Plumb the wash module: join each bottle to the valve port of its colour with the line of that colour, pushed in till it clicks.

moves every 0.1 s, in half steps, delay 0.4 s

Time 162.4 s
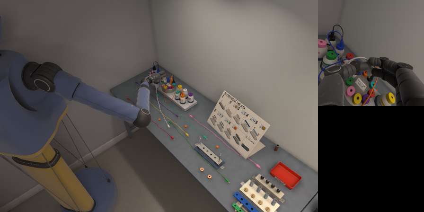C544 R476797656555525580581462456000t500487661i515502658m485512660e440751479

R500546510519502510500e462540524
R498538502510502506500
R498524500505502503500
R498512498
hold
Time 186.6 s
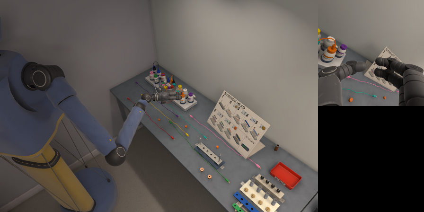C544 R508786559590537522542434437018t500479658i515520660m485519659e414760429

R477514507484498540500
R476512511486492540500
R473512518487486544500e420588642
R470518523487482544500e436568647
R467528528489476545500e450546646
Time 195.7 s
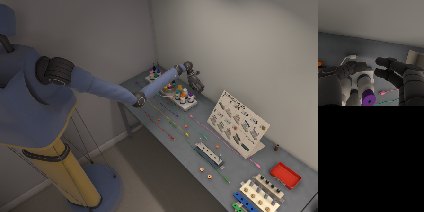C544 R549826619530595491555475420018t500479658i515520660m485519660e427768548

R468520513511498512500
R477510505508496509500
R488502501505496505500
hold
R498494498
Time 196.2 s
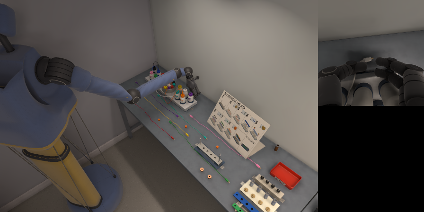C544 R540838625518598506545497411018t500479658i515520660m485519660e417771558

hold
hold
hold
hold
hold
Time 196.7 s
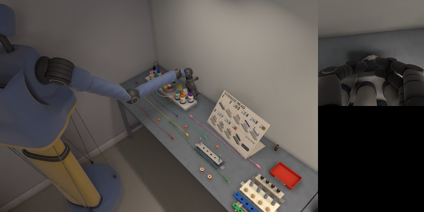C544 R539838625515598508547500412018t500479658i515520660m485519660e416772559

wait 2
R503504512498488502500
R505516523498476502500
R503526524498476502500
R499534516500484500500
R500524508502492500500
R498514500
R497504497
hold
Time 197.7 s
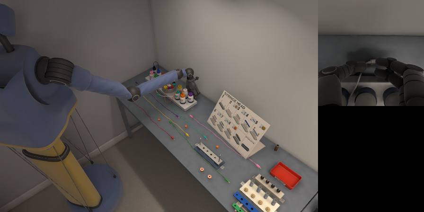C544 R540845630512599509560500420018t500479658i515520660m485519660e419767563

hold
hold
hold
R498498498
hold
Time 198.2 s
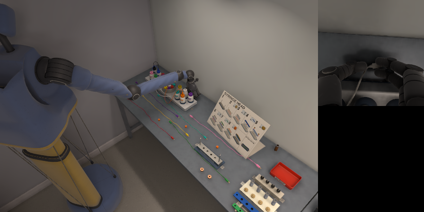C544 R540847630512599510561500421018t500479658i515520660m485519660e418767563

R498498498
R498500498
R498500498
R499500496
R504500489m500501501
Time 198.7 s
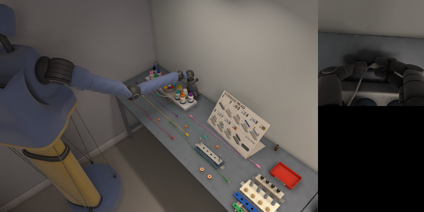C544 R540848630512599510561500421018t500479658i515520660m485519660e418767564

R510500481i500501501
R517498474
R520498469
R521500467
R520500467i500502502
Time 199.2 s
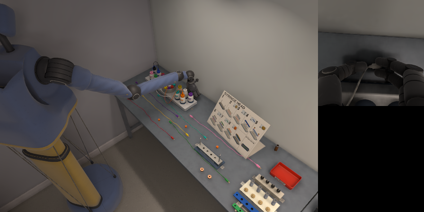C544 R541849630512599510561500421018t500479658i515519659m485519659e419766563

R519498465
R519500465m500502502
R519500465i500503502
R519500465
R519500465
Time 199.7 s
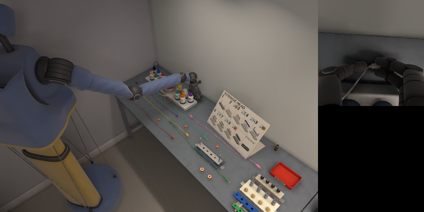C544 R547849622512599510561500421018t500478659i515519659m485519659e423766560

R519500465500500500500m500503502
R519500465i500504502
R519500465
R517500464
R515498464i500504502
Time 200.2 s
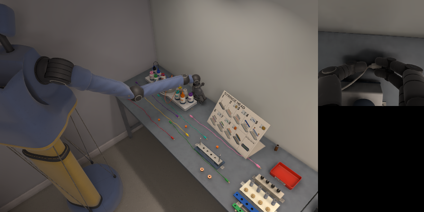C544 R553849613512599509561500420018t500478659i515519660m485519660e426765557

R512500471
R508500478i500504502
R501500487
R498500492
hold
